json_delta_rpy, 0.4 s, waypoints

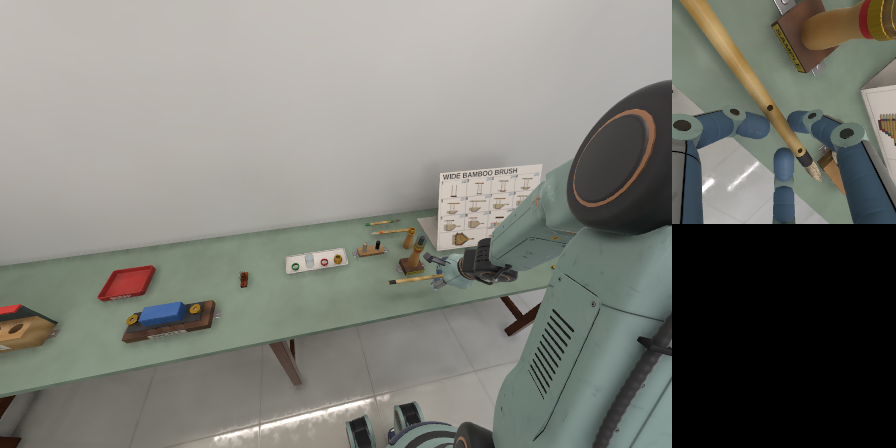R 360 -216 92, 42 -8 -90, 37 -90 25, 20, tips 0 -21 132, 11 6 147, -18 10 132. Base. Camera 54 192 698, 70 -16 -70, -22 -98 0

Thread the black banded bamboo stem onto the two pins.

{"arm": {"position": {"x": 5.5, "y": 1.1, "z": 68.2}, "rotation": {"roll": -7.1, "pitch": 6.1, "yaw": 13.9}, "grip": 0.04, "thumb": {"thumb_x": 0.0, "thumb_y": 0.3, "thumb_z": 0.6}, "index": {"index_x": -8.8, "index_y": -4.8, "index_z": -4.2}, "middle": {"middle_x": 1.2, "middle_y": 1.2, "middle_z": 0.0}}, "base": {"forward": 0.1, "left": -0.1, "turn_left": 0.0}}
